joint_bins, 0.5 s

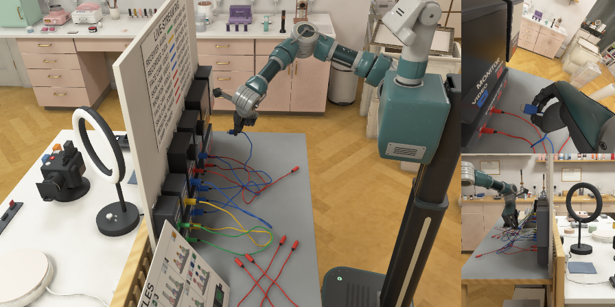R joints 108 10 -116 85 -93 99 -13, 584 -35 180, 26 3 -96, -3 -100 -4, 11, tips 14 33 124, 24 61 126, 7 58 124, -10 43 56, -22 42 51. Torso joints 737. Base. Camera 226 1166 972, 25 -77 -58, -96 -28 -3

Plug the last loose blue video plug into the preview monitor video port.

125 125 129 113 125 124 118 0 128 128 128 128 128 128 128 128 128 128 128 128 128 128 128 128 128 128 128
